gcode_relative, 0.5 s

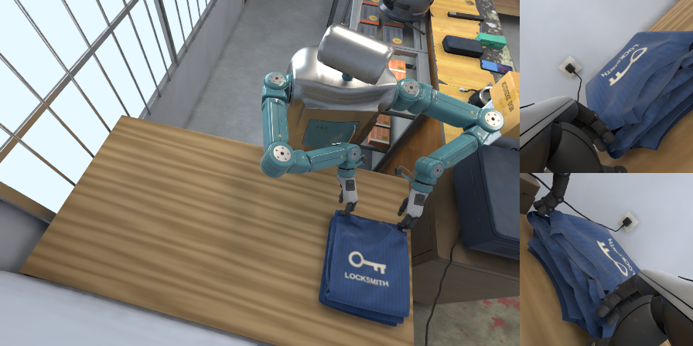R 438 47 71, 15 -3 -99, 98 14 14, 30, tips 15 25 125, 21 69 125, 4 70 125. L 485 266 72, 15 -3 -99, -97 18 -15, 31, tips 15 -24 124, 21 -70 125, 4 -70 125. Base. Camera 854 -309 1045, -49 2 -87, -2 100 4

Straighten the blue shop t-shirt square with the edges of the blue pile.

T1 G91 G1 X-3.2 Y0.4 Z23.9 A0.3 B2.3 C-0.1 S30.7
T2 G91 G1 X-2.5 Y1.1 Z24.6 A0.8 B2.1 C0.0 S31.5
